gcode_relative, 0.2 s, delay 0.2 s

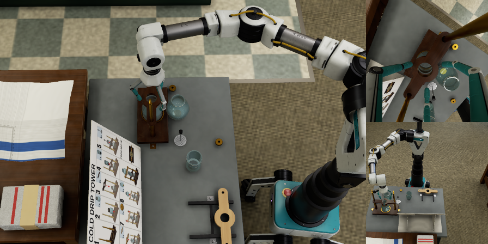R 714 -208 159, 0 0 -100, -99 -16 0, 90, tips 0 -51 199, 45 26 199, -45 26 199. Camera 561 590 1614, 2 -44 -90, -99 -10 3

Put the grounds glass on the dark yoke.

G91 G1 X-39.4 Y25.2 Z-4.3 A0.0 B-4.3 C5.2 S61.5
M100 (thumb) 0.0 4.3 -0.5
M100 (index) -4.4 -2.1 -1.0
M100 (middle) 4.3 -2.1 -1.0
